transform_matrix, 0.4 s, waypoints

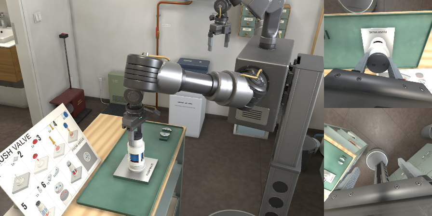R 314 -309 382, 0 0 -100, -48 -88 0, 110. L 453 341 159, 1 0 -100, 9 100 0, 50. Camera -42 1214 838, 35 -81 -47, -91 -41 2
right matrix: 0.879 -0.476 0.000 0.314 -0.476 -0.879 -0.002 -0.309 0.001 0.001 -1.000 0.382; gripper: 0.110
left matrix: -0.995 0.095 0.006 0.453 0.095 0.995 -0.003 0.341 -0.006 -0.002 -1.000 0.159; gripper: 0.050

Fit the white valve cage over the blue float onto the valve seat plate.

right matrix: 0.879 -0.476 0.000 0.314 -0.476 -0.879 -0.001 -0.310 0.001 0.001 -1.000 0.382
left matrix: -0.999 0.046 0.006 0.453 0.046 0.999 -0.001 0.341 -0.006 -0.001 -1.000 0.151; gripper: 0.045
